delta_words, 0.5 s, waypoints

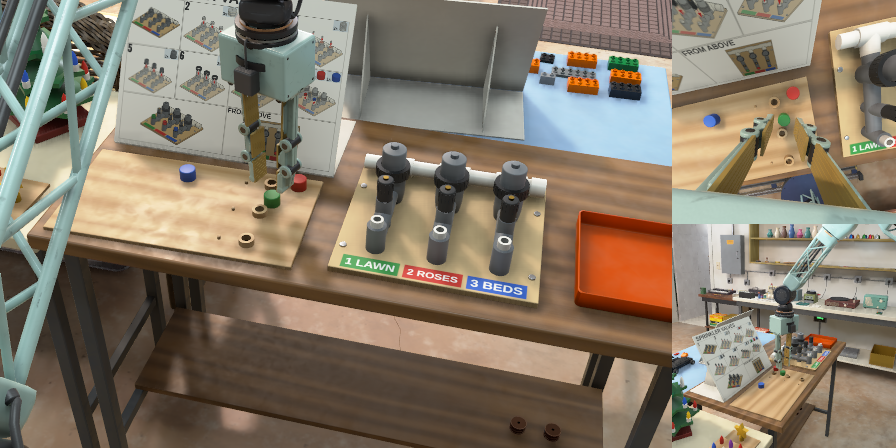R -84 788 1094, 0 100 -1, 84 -1 -54, 41. Base. Camera 1662, 2 63 77, 100 -3 0

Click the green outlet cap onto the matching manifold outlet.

R right 1 down 37 near 1 tipaway 0 B500500500
